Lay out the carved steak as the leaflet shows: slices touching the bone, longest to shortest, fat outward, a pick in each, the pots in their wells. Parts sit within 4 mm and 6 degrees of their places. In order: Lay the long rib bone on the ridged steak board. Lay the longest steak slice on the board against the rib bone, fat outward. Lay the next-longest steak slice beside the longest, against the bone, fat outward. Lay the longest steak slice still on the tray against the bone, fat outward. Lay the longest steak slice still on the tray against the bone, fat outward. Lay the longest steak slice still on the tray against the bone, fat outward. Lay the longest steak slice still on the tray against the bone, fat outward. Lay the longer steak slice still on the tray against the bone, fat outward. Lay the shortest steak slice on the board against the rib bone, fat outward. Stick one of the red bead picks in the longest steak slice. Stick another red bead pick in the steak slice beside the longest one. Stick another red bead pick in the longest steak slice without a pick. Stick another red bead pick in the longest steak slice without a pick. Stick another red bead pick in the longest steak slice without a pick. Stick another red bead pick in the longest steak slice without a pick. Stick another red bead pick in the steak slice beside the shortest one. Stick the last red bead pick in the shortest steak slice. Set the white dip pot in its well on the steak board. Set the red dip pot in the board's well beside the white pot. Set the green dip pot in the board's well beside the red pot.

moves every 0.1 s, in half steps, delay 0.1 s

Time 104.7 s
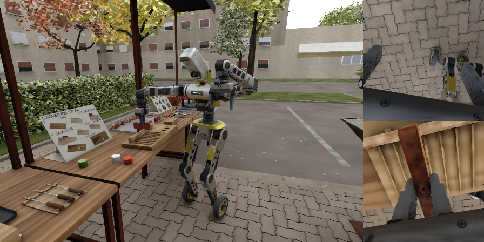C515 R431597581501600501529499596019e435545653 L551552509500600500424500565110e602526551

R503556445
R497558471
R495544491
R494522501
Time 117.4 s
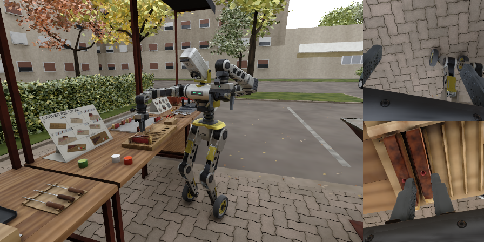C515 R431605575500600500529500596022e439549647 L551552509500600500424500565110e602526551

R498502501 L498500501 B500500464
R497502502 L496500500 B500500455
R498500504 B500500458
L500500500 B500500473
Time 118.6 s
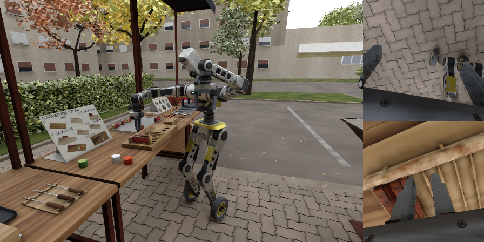C515 R420605592500600500542500591022e437549662 L530552510500600500434500575110e586526545

R503480529500492500500
R506482559500484500500
R510492586500474500500
R512498609500466500500
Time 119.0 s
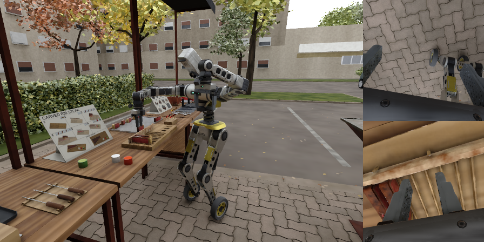C515 R421602601499600500534500594034e433547670 L530552510500600500434500575110e586526545

R512500622501462497500
R514500628501460497500
R516500629502460499500
R516500629502460499500
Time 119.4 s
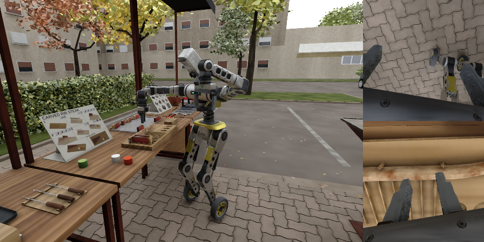C515 R424601627499600500506500600034e427547696 L530552510500600500434500575110e586526545

R515500630501460497500
R515502630501460497500
R515502630502460499500
R515500630502460499500
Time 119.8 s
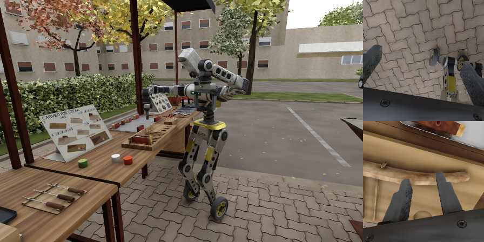C515 R427601655500600500477500597034e431548724 L530552510500600500434500575110e586526545

R515500630502460499500
R515500630502460499500
R515500630500460500500
R515500630500460500500
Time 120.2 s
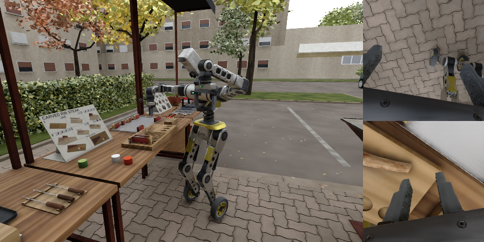C515 R430601683499600500449500586034e447548749 L530552510500600500434500575110e586526545

R515500630502462499500e618504582
R514500628502462499500e621508567
R515502627502460499500e622506552
R515502627502460499500e618504534
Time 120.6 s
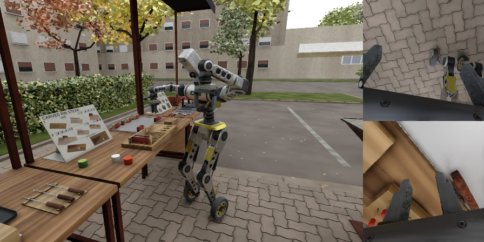C515 R434601711500600500427500568034e473548768 L530552510500600500434500575110e586527545

R513506624502462499500e608504523
R511520607500466500500e588500512
R510536582500474500500e560500505 Le500502500
R505538548502484499500e528502500
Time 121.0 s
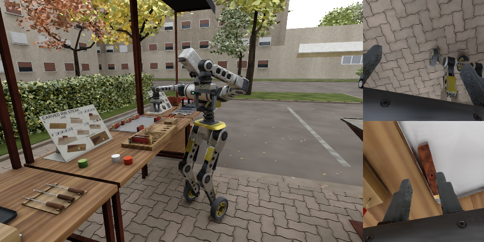C515 R437605735500600499412500547034e497549773 L530553510500600500434500575110e586526545

R500534521502492499500e507500500
R500520507e503502501
R501506502
hold
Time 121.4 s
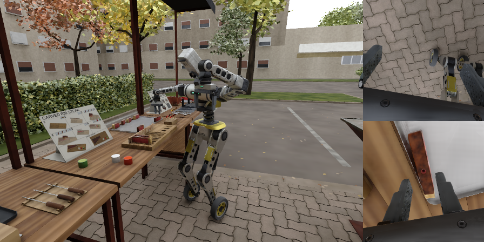C515 R437610740500600500409500542034e500549774 L530553510500600500434500575110e586526545

hold
R499518498
R498536497
R498546497
R499548498
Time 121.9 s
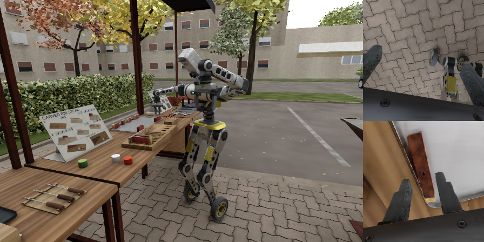C515 R437614740500600500409500542034e500549774 L530552510500600500434500575110e586526545

R500542500e498510501
R500530500
R500514500
hold
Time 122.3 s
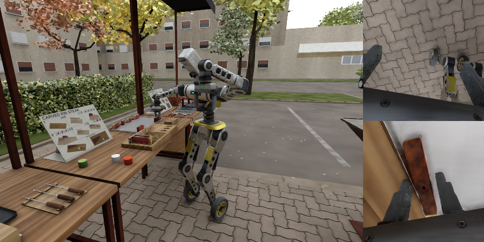C515 R437623739500600500409500542034e498551773 L530552510500600500434500575110e586526545

hold
hold
R500500500500500500496
hold
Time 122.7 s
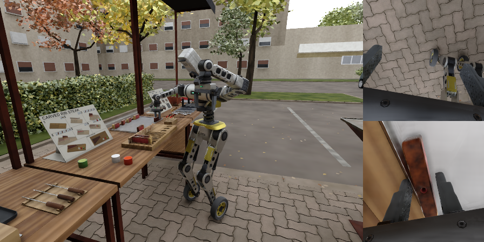C515 R437623739500600500409500542034e498551773 L530552510500600500434500575110e586526545

R500500500500500500496
hold
R500500500500500500496
hold
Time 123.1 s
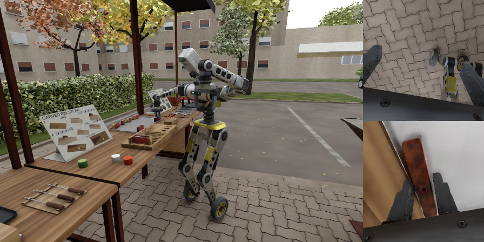C515 R437623739500600500409500542023e498551773 L530552510500600500434500575110e586526545

R500500500500500500496
hold
R500500500500500500496
hold
R500490500500500500496
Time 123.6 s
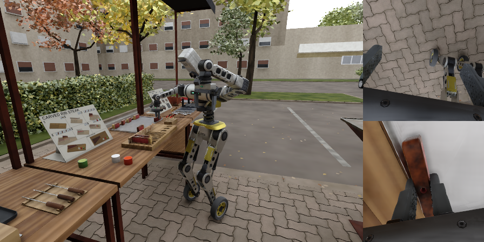C515 R437623739500600500409500542019e498551773 L530552510500600500434500575110e586526545

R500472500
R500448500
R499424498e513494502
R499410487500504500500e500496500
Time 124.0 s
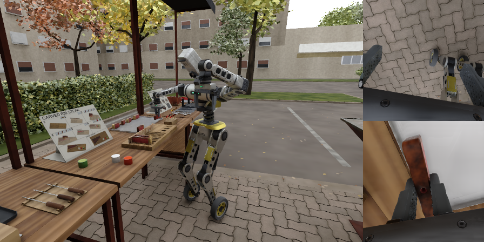C515 R437615740500600500409500542019e499550774 L530552510500600500434500575110e586526545

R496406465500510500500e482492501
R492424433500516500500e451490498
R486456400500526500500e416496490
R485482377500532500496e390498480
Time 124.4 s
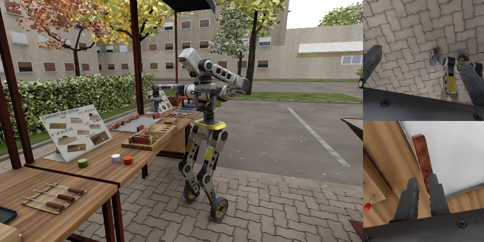C515 R436598729499600500414499551015e495548773 L530552510500600500434500575110e586526545

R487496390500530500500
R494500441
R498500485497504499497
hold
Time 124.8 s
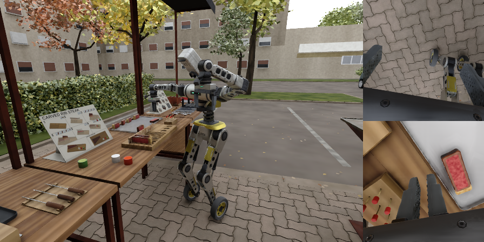C515 R433596711500600501423499564006e476547769 L530553510500600500434500575110e586526545

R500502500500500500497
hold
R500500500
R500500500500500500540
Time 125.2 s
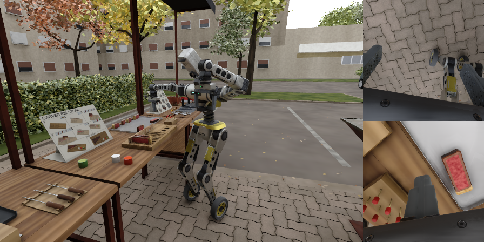C515 R433597711500600500423500564000e476547769 L530552510500600500434500575110e586526545

R499506505495498503540
R496512516486494508540
R492522534472490516516
R488532548460486523500
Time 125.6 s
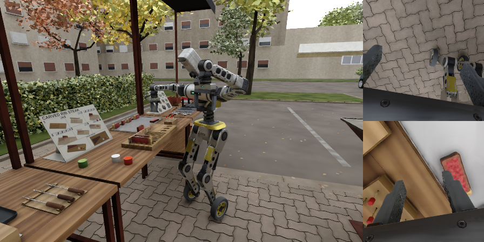C515 R433598714496600493421501562057e481548771 L530552510500600500434500575110e586526545

R484538557451484528500e632552509
R483540563449482532500e622570495
R485544559454484533500e594574483
R489548550461486529500e563546485
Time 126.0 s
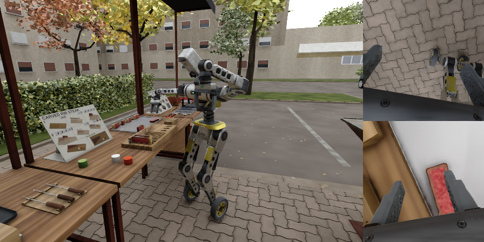C515 R429607726479588458414504551056e507558773 L530552510500600500434500575110e586526545

R493546532472490520500e525504495
R495538519488496511500e504482502
R500524507e495484503
hold
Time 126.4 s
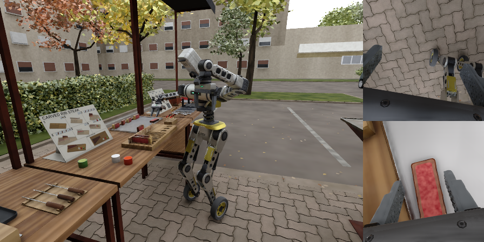C515 R428616733471576443411500546056e515562771 L530552510500600500434500575110e586526545

R500502500
hold
hold
R500506500e497492502
R500518500e490488503
